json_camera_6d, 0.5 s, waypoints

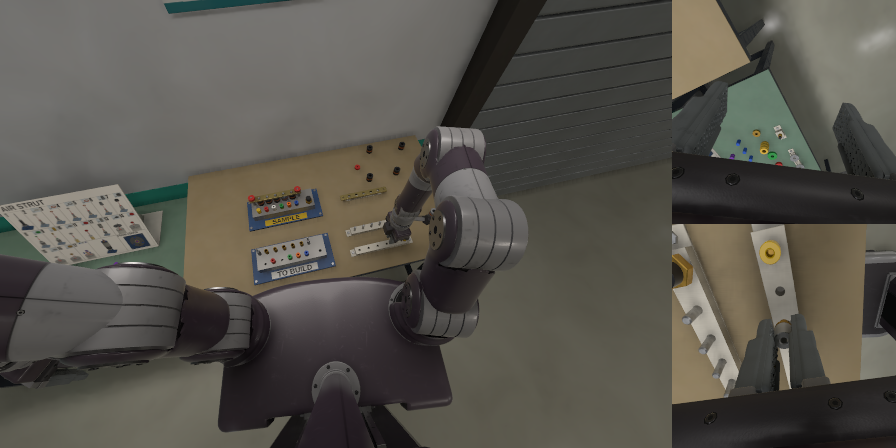R 205 51 879, 1 46 89, 23 86 -45, 15. L -492 253 496, 1 46 89, -37 83 -43, 94. Base. Camera 866, 0 -46 -89
{"right": {"position": [0.205, 0.051, 0.879], "rotation": [0.972, -0.209, 0.103, 0.233, 0.862, -0.450], "gripper": 0.015}, "left": {"position": [-0.492, 0.253, 0.496], "rotation": [0.930, 0.323, -0.175, -0.367, 0.826, -0.427], "gripper": 0.094}, "base": [0.000, 0.000, 0.000]}

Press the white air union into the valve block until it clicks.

{"right": {"position": [0.012, 0.073, 0.838], "rotation": [0.972, -0.209, 0.109, 0.236, 0.860, -0.452], "gripper": 0.000}, "left": {"position": [-0.493, 0.254, 0.496], "rotation": [0.930, 0.323, -0.176, -0.367, 0.827, -0.426], "gripper": 0.094}, "base": [0.000, 0.000, 0.000]}
